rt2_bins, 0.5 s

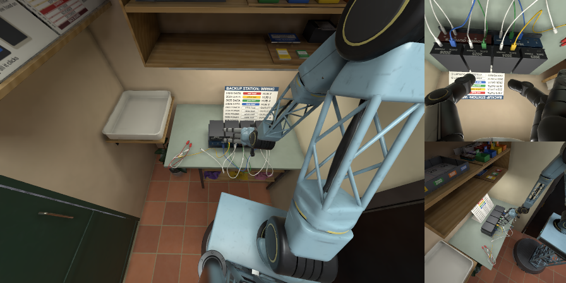R 575 183 269, 61 23 -76, -31 95 4, 68, tips 0 -55 176, 30 125 157, 0 36 165, -30 124 157. Base. Camera 8 223 999, 53 16 -83, 28 -96 0

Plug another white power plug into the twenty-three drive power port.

0 105 188 109 110 152 137 193 128 142 113 128 128 128 128 120 128 128 128 128 128 128 128
